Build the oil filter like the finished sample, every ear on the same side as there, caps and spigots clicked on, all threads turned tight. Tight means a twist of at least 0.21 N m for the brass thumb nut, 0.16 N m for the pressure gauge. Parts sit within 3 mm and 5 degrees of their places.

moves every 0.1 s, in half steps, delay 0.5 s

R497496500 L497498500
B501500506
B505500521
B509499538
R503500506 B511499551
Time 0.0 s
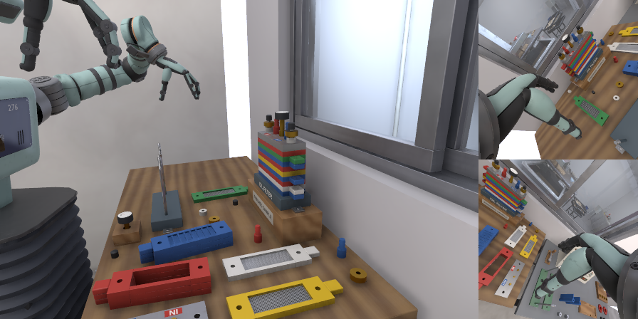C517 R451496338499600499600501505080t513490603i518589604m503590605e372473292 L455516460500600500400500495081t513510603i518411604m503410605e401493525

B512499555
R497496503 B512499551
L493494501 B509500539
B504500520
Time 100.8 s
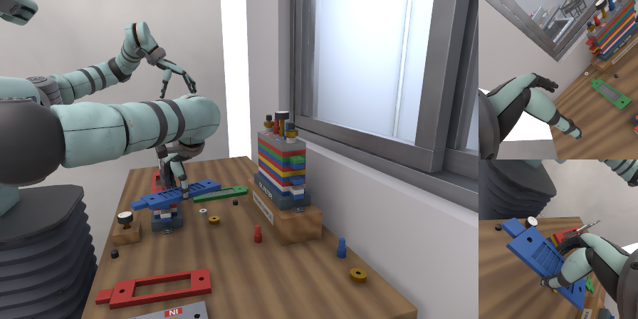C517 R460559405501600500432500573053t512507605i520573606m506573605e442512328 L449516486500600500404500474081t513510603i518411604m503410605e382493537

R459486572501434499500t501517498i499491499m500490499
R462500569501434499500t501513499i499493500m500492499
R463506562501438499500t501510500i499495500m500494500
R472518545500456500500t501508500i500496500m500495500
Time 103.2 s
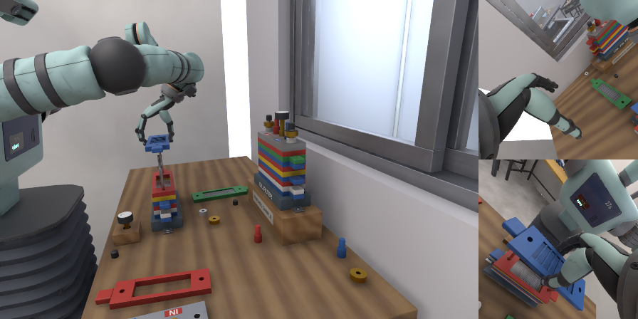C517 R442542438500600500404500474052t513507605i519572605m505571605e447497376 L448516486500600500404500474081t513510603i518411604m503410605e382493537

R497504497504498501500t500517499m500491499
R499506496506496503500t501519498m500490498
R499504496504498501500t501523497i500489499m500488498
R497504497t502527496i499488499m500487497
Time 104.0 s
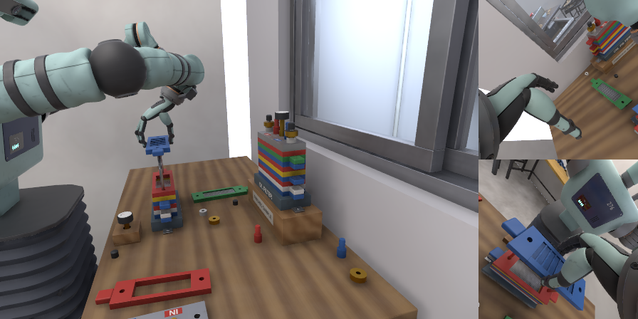C517 R442544438498600503404499472052t512506605i520572605m506572605e448498375 L448516486500600500404500474081t513510603i518411604m503410605e382493537

R497508497t501522497i499490499m499489498
R497508497t501521497
R497506497m500490498
R499504499t501520498i500491500
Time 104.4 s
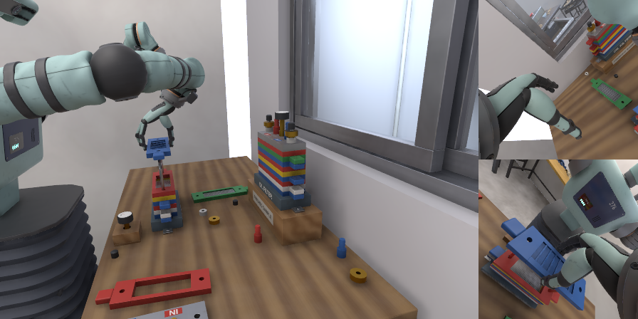C517 R442546438499600503404500472052t512506605i520571605m506571605e448499375 L448516486500600500404500474081t513510603i518411604m503410605e382493537

R499502499t501519498i500492500
Rt501518499m500491499
hold
R497496497t501519498
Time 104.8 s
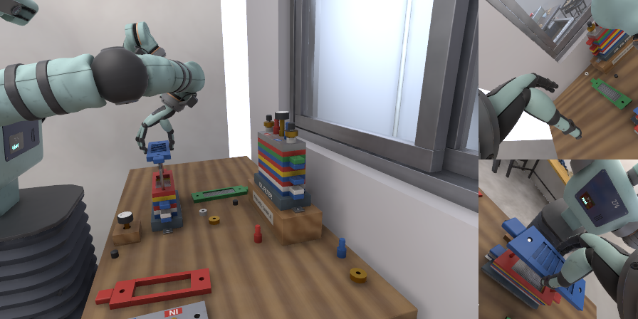C517 R442548437499600503404500472052t512506604i520571605m505571605e448501375 L448516486500600500404500474081t513510603i518411604m503410605e382493537

R497502497t502524496i499489499m499488497
R497522497t502528495i499487499m499486497
R497542497
R499558499t502525496m500487497
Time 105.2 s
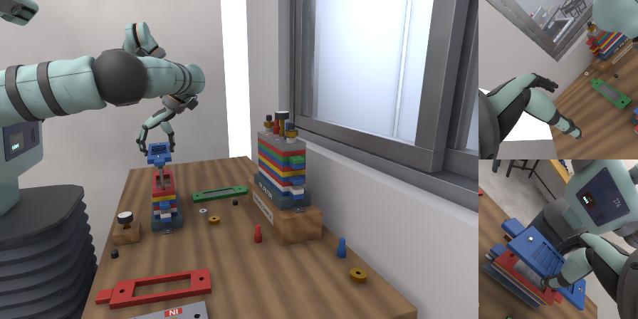C517 R442549438499600503404500472053t512506605i520572605m506572605e448501375 L448516486500600500404500474081t513510603i518411604m503410605e382493537

R500564497t501523497i499489499m500488498
R499548496t501521497i499490499m500489498
R497532497t501514499i499493500m500493499
R497524497t500504500i500498500m500498500
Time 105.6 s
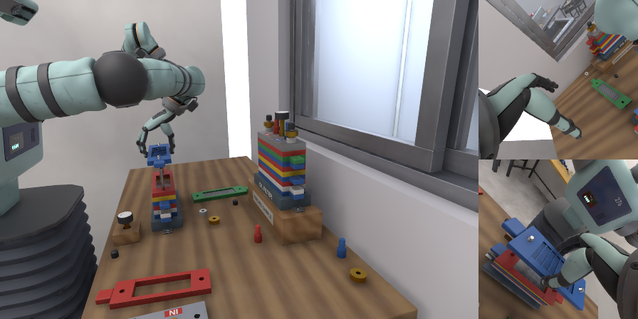C517 R442553438499600503404500472052t513507604i520572605m505571605e449504375 L448516486500600500404500474081t513510603i518411604m503410605e382493538

R497518497t500499500i500501500m500501500
R499508499i500501500m500501500
Rt500499500i500502500m500502500
Rt500498500i500503500m500502500
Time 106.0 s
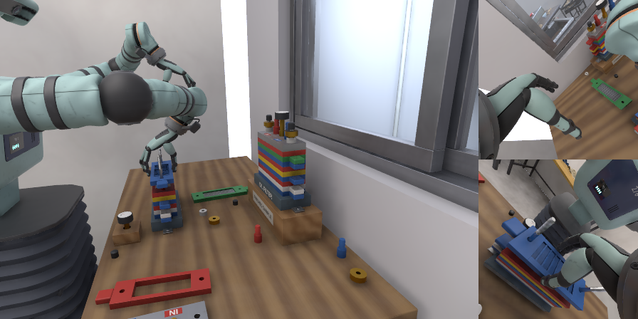C517 R442565437499600503404500472052t513506604i520571605m506571605e449511376 L448516486500600500404500474081t513510603i518411604m503410605e382493537

Rt500494500i500506500m500506500
Rt500493500i500507500m500507500
Rt500495500
R497492497t500499500i500502500
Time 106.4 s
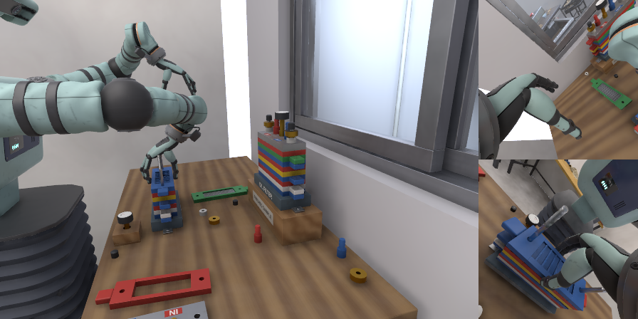C517 R442569438499600504404500472057t513504604i520574605m506574605e449513376 L448516486500600500404500474081t513510603i518411604m503410605e382493538

R499476493
R501458484
R510442465
R518434439497500500500
R524436422
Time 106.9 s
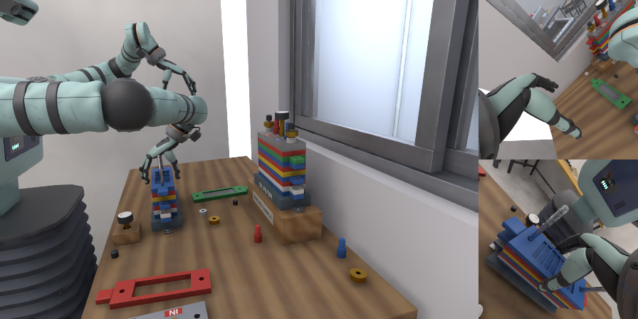C517 R442569438499600504404500472071t513497604i520581605m506581605e449512376 L448516486500600500404500474081t513510603i518411604m503410605e382493537

R527442417
R528444412497500500500
R528446412
R527448417496500499500
